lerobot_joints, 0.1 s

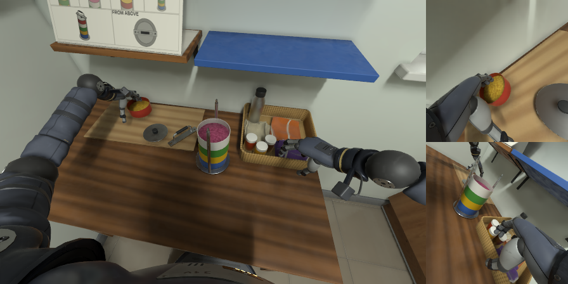R joints 60 81 -76 135 57 -33 24, 427 -196 148, 18 17 -97, 72 65 24, 59, tips 15 10 125, 24 84 126, 7 84 126, -10 40 66, -21 39 60. L joints 43 47 -26 68 54 -63 -2, 651 457 82, -1 -1 -100, -100 3 1, 96, tips 15 26 114, 21 -121 115, 4 -122 116, -13 -122 112, -29 -118 91. Torso joints 692. Base. Head 8 52. Camera 125 10 596, 61 9 -79, 14 -99 0
{"right_j1.pos": 59.7, "right_j2.pos": 80.5, "right_j3.pos": -76.2, "right_j4.pos": 135.2, "right_j5.pos": 56.7, "right_j6.pos": -33.2, "right_j7.pos": 23.9, "right_grip.pos": 62, "right_thumb_x.pos": 14.7, "right_thumb_y.pos": 9.7, "right_thumb_z.pos": 124.9, "right_index_x.pos": 23.9, "right_index_y.pos": 83.7, "right_index_z.pos": 125.8, "right_middle_x.pos": 6.7, "right_middle_y.pos": 83.9, "right_middle_z.pos": 125.6, "right_ring_x.pos": -9.7, "right_ring_y.pos": 40.4, "right_ring_z.pos": 66.4, "right_little_x.pos": -20.9, "right_little_y.pos": 39.1, "right_little_z.pos": 59.6, "left_j1.pos": 43.2, "left_j2.pos": 47.3, "left_j3.pos": -25.8, "left_j4.pos": 68.3, "left_j5.pos": 53.7, "left_j6.pos": -63.4, "left_j7.pos": -1.6, "left_grip.pos": 100, "left_thumb_x.pos": 15.1, "left_thumb_y.pos": 26.2, "left_thumb_z.pos": 114.4, "left_index_x.pos": 21.1, "left_index_y.pos": -120.6, "left_index_z.pos": 115.1, "left_middle_x.pos": 4.1, "left_middle_y.pos": -121.7, "left_middle_z.pos": 116.1, "left_ring_x.pos": -12.6, "left_ring_y.pos": -121.9, "left_ring_z.pos": 112.5, "left_little_x.pos": -28.5, "left_little_y.pos": -118.0, "left_little_z.pos": 91.4, "t1.pos": 691.9, "forward.pos": 0.0, "left.pos": 0.0, "turn_left.pos": 0.0, "pan.pos": 8.0, "tilt.pos": 52.0}

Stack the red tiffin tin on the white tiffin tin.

{"right_j1.pos": 59.7, "right_j2.pos": 80.5, "right_j3.pos": -76.2, "right_j4.pos": 135.1, "right_j5.pos": 56.8, "right_j6.pos": -33.1, "right_j7.pos": 23.8, "right_grip.pos": 62, "right_thumb_x.pos": 14.8, "right_thumb_y.pos": 9.7, "right_thumb_z.pos": 124.9, "right_index_x.pos": 23.9, "right_index_y.pos": 83.8, "right_index_z.pos": 125.7, "right_middle_x.pos": 6.6, "right_middle_y.pos": 83.8, "right_middle_z.pos": 125.6, "right_ring_x.pos": -9.8, "right_ring_y.pos": 40.2, "right_ring_z.pos": 66.6, "right_little_x.pos": -21.3, "right_little_y.pos": 39.6, "right_little_z.pos": 58.7, "left_j1.pos": 48.5, "left_j2.pos": 43.0, "left_j3.pos": -27.6, "left_j4.pos": 60.6, "left_j5.pos": 48.7, "left_j6.pos": -62.3, "left_j7.pos": 0.5, "left_grip.pos": 100, "left_thumb_x.pos": 15.2, "left_thumb_y.pos": 27.2, "left_thumb_z.pos": 113.8, "left_index_x.pos": 21.1, "left_index_y.pos": -120.5, "left_index_z.pos": 115.2, "left_middle_x.pos": 4.1, "left_middle_y.pos": -121.5, "left_middle_z.pos": 115.3, "left_ring_x.pos": -12.6, "left_ring_y.pos": -121.8, "left_ring_z.pos": 112.5, "left_little_x.pos": -28.5, "left_little_y.pos": -118.4, "left_little_z.pos": 91.7, "t1.pos": 692.0, "forward.pos": 0.0, "left.pos": 0.0, "turn_left.pos": 0.0, "pan.pos": 8.2, "tilt.pos": 52.0}
